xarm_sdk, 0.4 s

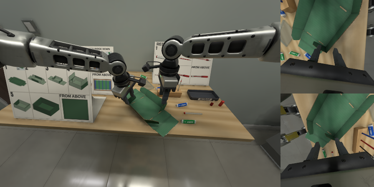R 444 -104 125, 0 0 -100, 100 -1 0, 50. L 478 55 81, 21 -13 -97, -85 47 -25, 40. Base. Head 0 40. Camera 125 0 413, 77 0 -64, 0 -100 0
right.set_servo_cartesian([443.9, -103.8, 125.2, 180.0, -0.2, 89.5])
right.set_gripper_position(390)
left.set_servo_cartesian([478.4, 54.5, 81.0, -165.7, -0.9, -119.4])
left.set_gripper_position(309)
base.move(0.0, 0.0, 0.0)
head.move(0.0, 40.0)

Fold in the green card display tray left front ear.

right.set_servo_cartesian([443.9, -103.3, 125.0, 180.1, -0.2, 89.5])
left.set_servo_cartesian([463.4, 44.1, 80.3, -162.3, -0.5, -135.1])
base.move(0.1, 0.0, 0.0)
